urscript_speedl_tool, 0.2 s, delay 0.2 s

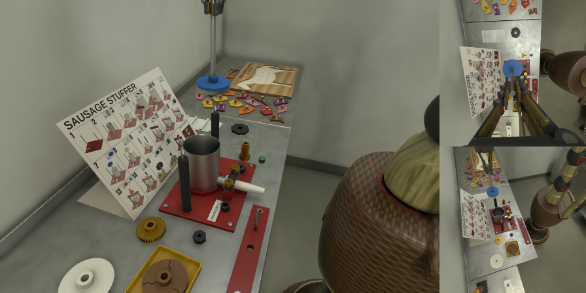R -15 82 690, 1 100 0, 95 -1 -31, 12. Camera 560, 1 58 81, 100 -2 0

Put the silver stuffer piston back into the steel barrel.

speedl(in_tool([-0.176, 0.012, 0.135, 0.00, 0.00, 0.00]), a=5)
rq_move(242)
